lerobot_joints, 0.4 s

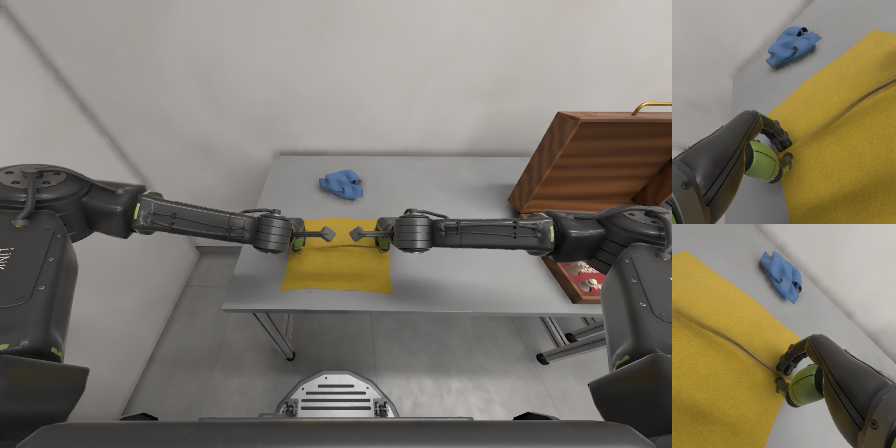R joints 81 42 -102 118 36 -73 89, 467 -128 13, 1 0 -100, 100 0 1, 8, tips 16 39 121, 23 62 124, 6 62 123, -10 40 60, -21 39 54. L joints 92 34 -116 117 40 -69 100, 465 103 14, 0 0 -100, -100 0 0, 7, tips 16 -40 121, 23 -61 124, 6 -62 123, -10 -40 60, -21 -40 55. Torso joints 345. Base. Head 0 49. Camera 100 0 531, 66 0 -75, 0 -100 0
{"right_j1.pos": 80.6, "right_j2.pos": 42.4, "right_j3.pos": -102.3, "right_j4.pos": 118.4, "right_j5.pos": 35.9, "right_j6.pos": -72.8, "right_j7.pos": 88.9, "right_grip.pos": 8, "right_thumb_x.pos": 16.1, "right_thumb_y.pos": 39.1, "right_thumb_z.pos": 121.1, "right_index_x.pos": 22.9, "right_index_y.pos": 61.6, "right_index_z.pos": 123.7, "right_middle_x.pos": 6.3, "right_middle_y.pos": 62.5, "right_middle_z.pos": 123.1, "right_ring_x.pos": -9.5, "right_ring_y.pos": 39.9, "right_ring_z.pos": 59.8, "right_little_x.pos": -21.0, "right_little_y.pos": 39.4, "right_little_z.pos": 54.4, "left_j1.pos": 92.3, "left_j2.pos": 34.3, "left_j3.pos": -115.9, "left_j4.pos": 117.2, "left_j5.pos": 39.7, "left_j6.pos": -69.1, "left_j7.pos": 100.2, "left_grip.pos": 8, "left_thumb_x.pos": 16.3, "left_thumb_y.pos": -39.5, "left_thumb_z.pos": 120.9, "left_index_x.pos": 23.0, "left_index_y.pos": -61.0, "left_index_z.pos": 123.7, "left_middle_x.pos": 5.8, "left_middle_y.pos": -62.5, "left_middle_z.pos": 122.9, "left_ring_x.pos": -9.8, "left_ring_y.pos": -40.0, "left_ring_z.pos": 59.6, "left_little_x.pos": -21.0, "left_little_y.pos": -39.6, "left_little_z.pos": 54.5, "t1.pos": 345.0, "forward.pos": 0.0, "left.pos": 0.0, "turn_left.pos": 0.0, "pan.pos": -0.1, "tilt.pos": 48.7}

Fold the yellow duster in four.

{"right_j1.pos": 80.5, "right_j2.pos": 42.4, "right_j3.pos": -102.4, "right_j4.pos": 118.3, "right_j5.pos": 36.0, "right_j6.pos": -72.8, "right_j7.pos": 88.9, "right_grip.pos": 0, "right_thumb_x.pos": 16.2, "right_thumb_y.pos": 46.3, "right_thumb_z.pos": 119.5, "right_index_x.pos": 22.9, "right_index_y.pos": 56.1, "right_index_z.pos": 122.7, "right_middle_x.pos": 6.3, "right_middle_y.pos": 57.1, "right_middle_z.pos": 122.3, "right_ring_x.pos": -9.5, "right_ring_y.pos": 40.9, "right_ring_z.pos": 57.4, "right_little_x.pos": -21.1, "right_little_y.pos": 40.6, "right_little_z.pos": 51.7, "left_j1.pos": 92.2, "left_j2.pos": 34.2, "left_j3.pos": -115.9, "left_j4.pos": 117.1, "left_j5.pos": 39.8, "left_j6.pos": -69.1, "left_j7.pos": 100.2, "left_grip.pos": 0, "left_thumb_x.pos": 16.3, "left_thumb_y.pos": -45.9, "left_thumb_z.pos": 119.8, "left_index_x.pos": 22.1, "left_index_y.pos": -55.4, "left_index_z.pos": 123.3, "left_middle_x.pos": 5.8, "left_middle_y.pos": -57.0, "left_middle_z.pos": 122.5, "left_ring_x.pos": -10.0, "left_ring_y.pos": -40.6, "left_ring_z.pos": 57.5, "left_little_x.pos": -21.3, "left_little_y.pos": -41.0, "left_little_z.pos": 51.5, "t1.pos": 344.9, "forward.pos": 0.0, "left.pos": 0.2, "turn_left.pos": 0.0, "pan.pos": -0.1, "tilt.pos": 48.7}
